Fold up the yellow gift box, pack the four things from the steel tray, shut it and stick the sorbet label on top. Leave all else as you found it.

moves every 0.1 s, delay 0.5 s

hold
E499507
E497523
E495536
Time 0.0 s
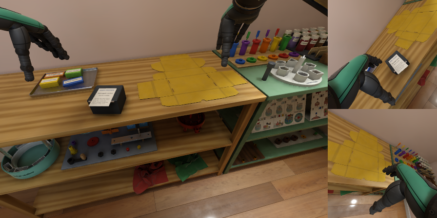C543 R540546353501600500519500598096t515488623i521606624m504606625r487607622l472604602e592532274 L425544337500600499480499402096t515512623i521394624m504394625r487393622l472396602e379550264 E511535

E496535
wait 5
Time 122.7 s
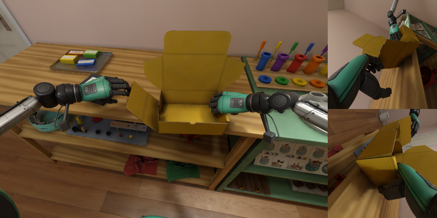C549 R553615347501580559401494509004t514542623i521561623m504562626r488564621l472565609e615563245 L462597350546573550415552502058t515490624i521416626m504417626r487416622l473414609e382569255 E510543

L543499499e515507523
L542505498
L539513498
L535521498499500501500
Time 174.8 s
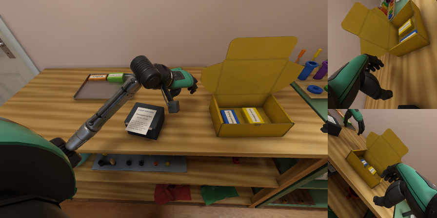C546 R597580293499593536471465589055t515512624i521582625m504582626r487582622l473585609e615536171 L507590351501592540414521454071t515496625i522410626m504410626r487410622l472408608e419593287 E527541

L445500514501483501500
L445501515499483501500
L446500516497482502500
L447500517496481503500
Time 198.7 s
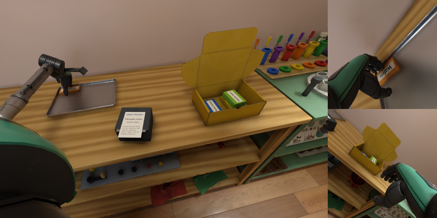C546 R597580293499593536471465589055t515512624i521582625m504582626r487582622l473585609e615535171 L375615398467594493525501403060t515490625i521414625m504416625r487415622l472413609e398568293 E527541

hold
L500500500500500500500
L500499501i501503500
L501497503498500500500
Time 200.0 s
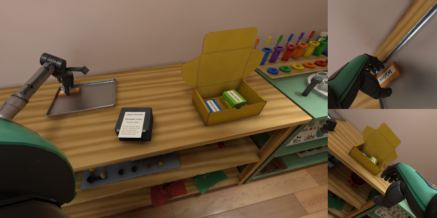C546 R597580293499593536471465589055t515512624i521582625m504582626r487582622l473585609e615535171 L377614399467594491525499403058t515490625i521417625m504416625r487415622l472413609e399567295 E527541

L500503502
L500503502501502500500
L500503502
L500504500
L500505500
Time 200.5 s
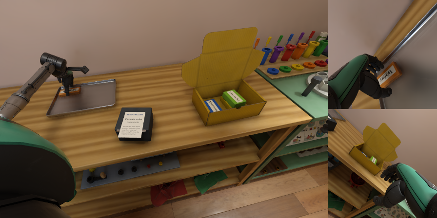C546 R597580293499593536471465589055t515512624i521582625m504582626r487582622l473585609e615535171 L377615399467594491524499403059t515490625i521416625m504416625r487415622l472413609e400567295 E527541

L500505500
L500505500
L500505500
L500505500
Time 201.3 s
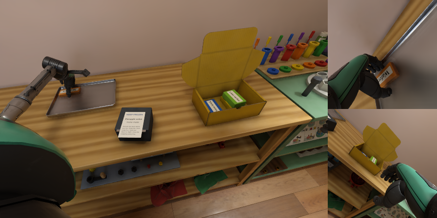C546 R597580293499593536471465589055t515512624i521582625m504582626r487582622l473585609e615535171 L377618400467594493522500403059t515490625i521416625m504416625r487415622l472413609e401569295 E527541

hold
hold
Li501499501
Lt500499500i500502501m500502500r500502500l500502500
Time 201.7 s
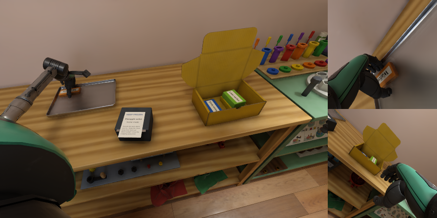C546 R597580293499593536471465589055t515512624i521582625m504582626r487582622l473585609e615535171 L377618400467594493522501403059t515490625i521416625m504416625r487415622l472413609e401569295 E527541

L500500499t500496500i500505500m500505500r500505500l500505500
L500500499i500504500
Lt500496500i500504500m500505500r500505500l500505500
L500499500499500500500t500496500i500505500m500505500r500505500l500505500
Lt500496500m500505500r500505500l500505500
Lt500496500i500505500m500505500r500505500l500505500
L500500500t500496500i500505500m500505500r500505500l500505500
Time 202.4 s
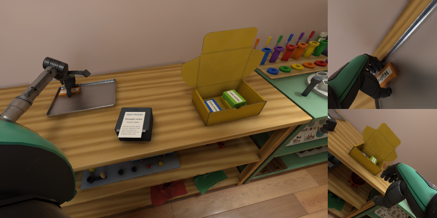C546 R597580293499593536471465589055t515512624i521582625m504582626r487582622l473585609e615535171 L377618400467594493522501403054t515488625i521418626m504419625r487418622l472416609e400569295 E527541

Lt499500500i500506500m501500500r500505500l500505500
Li500506500m500499500r500506500l500505500
L500500500500499500500t500495499i500502499m500501499
Lt501488498i500504499m500504499
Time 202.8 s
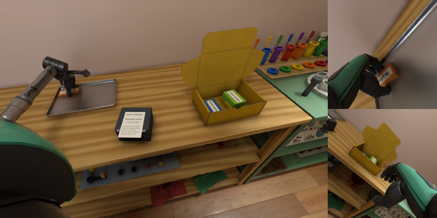C546 R597580293499593536471465589055t515512624i521582625m504582626r487582622l473585609e615535171 L377618400467594492522500403045t515484625i521423626m504425625r487424622l472422609e401569295 E527541

Lt502482497i500506499m500505499
Lt502484497
Li500509498m500505499r500502500l500502500
Lm500506499
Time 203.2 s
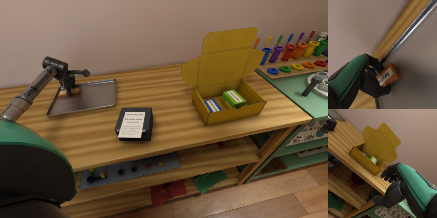C546 R597580293499593536471465589055t515512624i521582625m504582626r487582622l473585609e615535171 L377618400467594492522500403043t515485625i521428626m504425625r487430622l472428609e401569295 E527541

L500494500t500487498i500510498
L500486500r500503499
L500480500
L500479499
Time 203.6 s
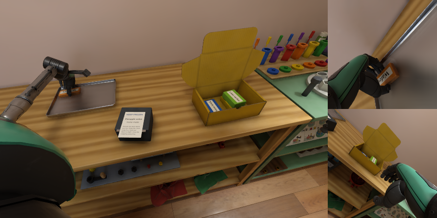C546 R597580293499593536471465589055t515512624i521582625m504582626r487582622l473585609e615535171 L377618400467594492523500403038t516480624i521427626m504426625r487431622l472429609e401569295 E527541

L506476488499504500500e490500487
L514471474499509500500e481504472
L522472463500513500500e479509462
L529475459500513500500
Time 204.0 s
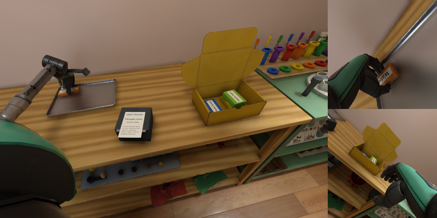C546 R597580293499593536471465589055t515512624i521582625m504582626r487582622l473585609e615535171 L377615400467594492523500403037t516481624i521428625m504428625r487433622l472431609e400567295 E527541

L534481459499513500500
L539485461499513500500
L543489465499513500500
L545491468499513500500
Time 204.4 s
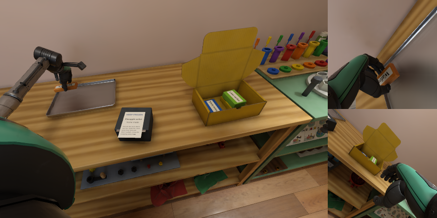C547 R597580293499593536471465589055t515512624i521582625m504582626r487582622l473585609e615535171 L380604393466594494515500401037t516481624i521428625m504428625r487433622l472431609e393568285 E527541

L548492471499513500500
L550493473499513499500e499504489
L552494476499513499500
L553495479499513499500
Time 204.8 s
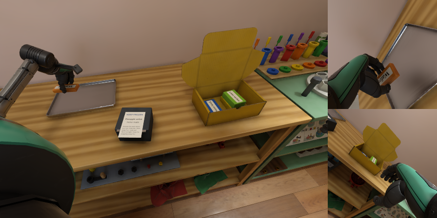C546 R597580293499593536471465589055t515512624i521582625m504582626r487582622l473585609e615536171 L394597377465594502497500400037t516481624i521428625m504428625r487433622l472431609e392576272 E527541

L554495482499513499500
L555496485499513500500
L555497487499513500500
L555497489500513499500t500485497i499507499r501501500
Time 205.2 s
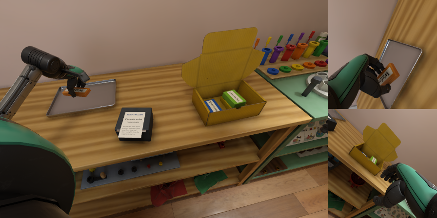C546 R597580293499593536471465589055t515512624i521582625m504582626r487582622l473585609e615536171 L414593365466594508478500402037t516481624i521428625m504428625r487433622l472431609e391578267 E527541

L555497491500513499500
L556497493500513499500
L556497495499513499500
L555498496499513499500
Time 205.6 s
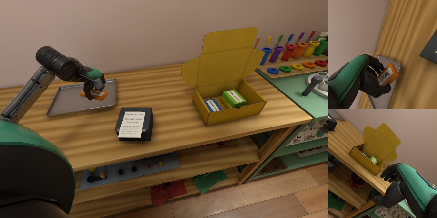C546 R597580293499593536471465589055t515512624i521582625m504582626r487582622l473585609e615535171 L436591358468594513461499408037t516481624i521428625m504428625r487433622l472431609e392577271 E527541

L555499497500512499500
L555500499500512499500
L556499500500513499500
L557499501500514499500
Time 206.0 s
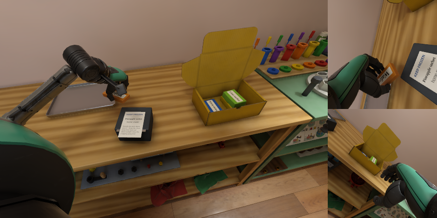C546 R597580293499593536471465589055t515512624i521582625m504582626r487582622l473585609e615535171 L459590355471594519445499417037t516480624i520428626m504428625r488433622l472431609e393570283 E527541

L557499502500513499500
L556500503500513499500
L555501504500513499500
L555501505500513499500
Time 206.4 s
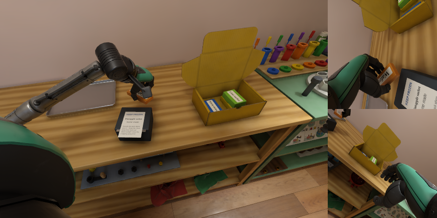C546 R597580293499593536471465589055t515512624i521582625m504582626r487582622l473585609e615535171 L481590354474594523431499428037t516480624i520428626m504428625r488433622l472431609e404572297 E527541

L555501506500513499500
L555501507501513499500
L555502508501513499500
L555503509500513499500
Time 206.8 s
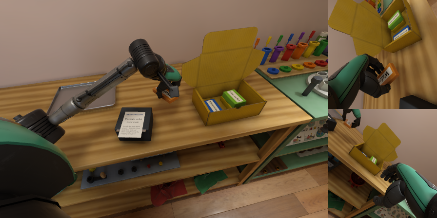C547 R597580293499593536471465589055t515512624i521582625m504582626r487582622l473585609e615535171 L505590354479594527418499442037t516480624i520428626m504428625r488433622l472431609e423578305 E527541

L554505510500513499500
L552507511500512498500t499486497i501508498
L537506508500509498500
L517503504
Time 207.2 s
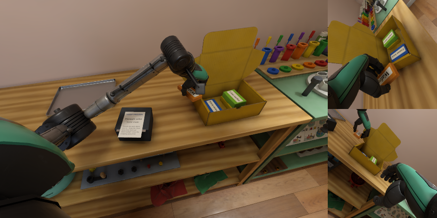C547 R597580293499593536471465589055t515512624i521582625m504582626r487582622l473585609e615535171 L528590357485594531409499458037t516480624i520428626m504428625r488433622l472431609e442578311 E527541

L503501501501501499500
L499500500
hold
L499510501
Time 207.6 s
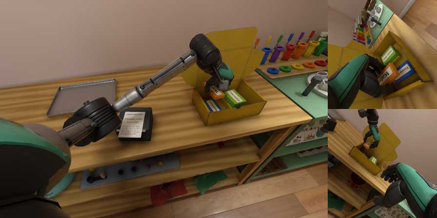C547 R597580293499593536471465589055t515512624i521582625m504582626r487582622l473585609e615535171 L550592360491594532403499475037t515480624i521428625m504428625r488433622l472431609e458575313 E527541

L500525500
L499535500
L499536500
L499530500
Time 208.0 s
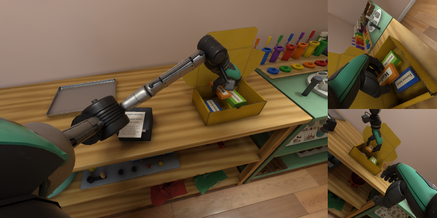C546 R597580293499593536471465589055t515512624i521582625m504582626r487582622l473585609e615535171 L552593361492594533403500477037t515481624i521428625m504428625r488433622l472431609e459575313 E527541

L500522499t501486498i499507499m500505498r499502499
L500513499
hold
hold
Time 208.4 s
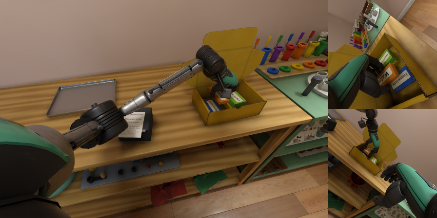C547 R597580293499593536471465589055t515512624i521582625m504582626r487582622l473585609e615535171 L552603361492594533403500477037t515481624i521428625m504428625r488433622l472431609e457580310 E527541

hold
L500500500
L500502500
L500505500
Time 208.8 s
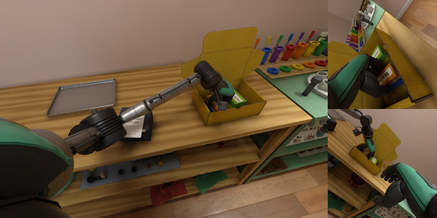C546 R597580293499593536471465589055t515512624i521582625m504582626r487582622l473585609e615535171 L552611361492594533403500477037t516481624i521428625m504428625r487433622l472431609e456582308 E527541

L499506500
L499506500
L500505500
L500506500
L500500500
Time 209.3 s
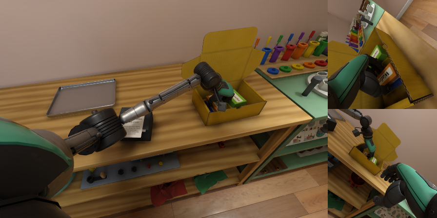C546 R597580293499593536471465589055t515512624i521582625m504582626r487582622l473585609e615535171 L552612361492594533403500477037t516481625i521428625m504428625r487433621l472431609e456582308 E527541

hold
hold
hold
hold
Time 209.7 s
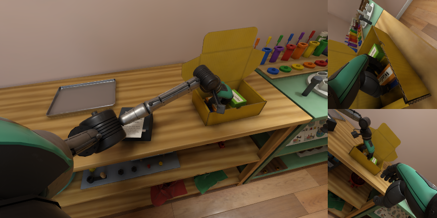C546 R597580293499593536471465589055t515512624i521582625m504582626r487582622l473585609e615535171 L552614361492594533403500477037t516481625i521428625m504428625r487433621l472431609e456583308 E527541

hold
L500499500t500489498i500506499m501504499r500501500
L500498500t500496500i500502500m500501500
Lt500501500i500499500m500499500r500499500
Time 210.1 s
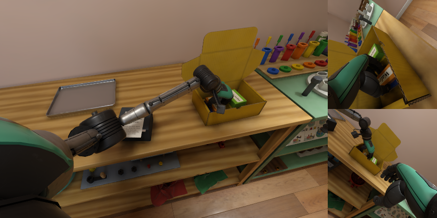C546 R597580293499593536471465589055t515512624i521582625m504582626r487582622l473585609e615535171 L552614361492594533403500477037t515481625i520428625m504428625r487433621l472431609e456583308 E527541

L500495500t500501500i500499500l500498500
L500484500t500501500i500498500m500498500r500497500l500497500
L500471500t500502500i500498500m500498500r500497500l500496500
L500464500t500504500i500494500m500495500r500493500l500494500
L499464497499499500500t500509499i500490500m500490500r500485500l501487500
L494467485495495497500t500507500r501488500
L488470472492490493500t500504500r501490500
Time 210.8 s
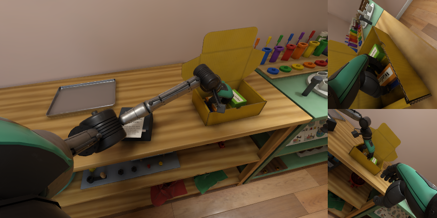C547 R597580293499593536471465589055t515512624i521582625m504582626r487582622l473585609e615535171 L552611361492594533403500477042t515483625i521426626m504426625r487432622l472430609e456582308 E527541

L484477465490488491500l500495500
L483483463489487491500r500498500l499497500
L483489463488487492500
L483493463488486491500
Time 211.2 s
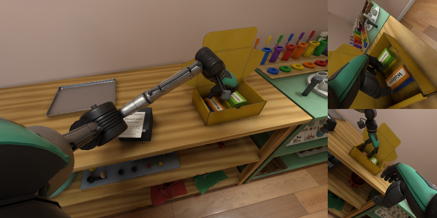C547 R597580293499593536471465589055t515512624i521582625m504582626r487582622l473585609e615535171 L551597359493595530403501474058t515490624i521417626m504417625r487419622l473418610e457578311 E527541

L484497464488486491500
L484500464488487491500
L484503464488487491500
L483505465488487491500
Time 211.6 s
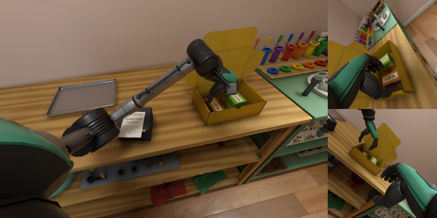C546 R597580293499593536471465589055t515512624i521582625m504582626r487582622l473585609e615535171 L545589343501599516410508457060t515491625i521416626m504416625r488415622l473413609e450583307 E527541

L483507466488487492500
L485508469489488492500
L491506480493492495500
L497503492
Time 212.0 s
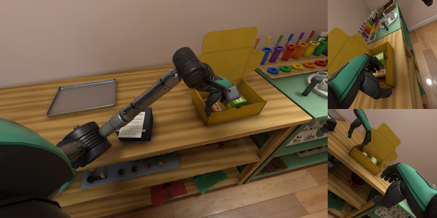C546 R597580293499593536471465589055t515512624i521582625m504582626r487582622l473585609e615535171 L538589328513599501422511439060t515491625i521415626m504416625r488415622l472413609e443591300 E527541

hold
hold
hold
hold
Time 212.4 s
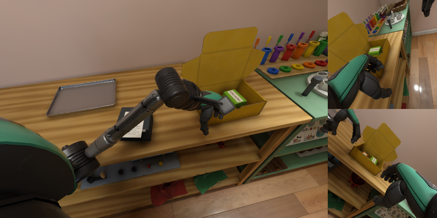C546 R597580293499593536471465589055t515512624i521582625m504582626r487582622l473585609e615535171 L533591316525596490434509426060t515491625i521415626m504416625r488415622l472413609e436597290 E527541

E491501
E469504
E444507
E429508
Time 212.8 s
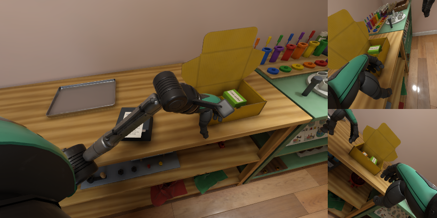C546 R597580293499593536471465589055t515512624i521582625m504582626r487582622l473585609e615535171 L533591316525596490434509425060t515491625i521415626m504416625r488415622l472413609e436597290 E527541

E436507
hold
hold
hold
hold
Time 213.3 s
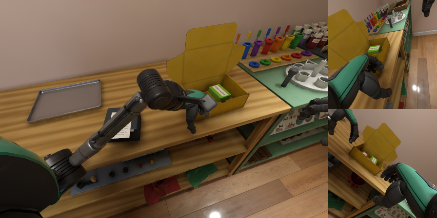C548 R584579309493593535456465583055t515512624i521582625m504582626r487582622l473585609e623535192 L517591320526596494448509415060t515491625i521415626m504416625r488415622l472413609e426597278 E517542

hold
hold
hold
B501498502
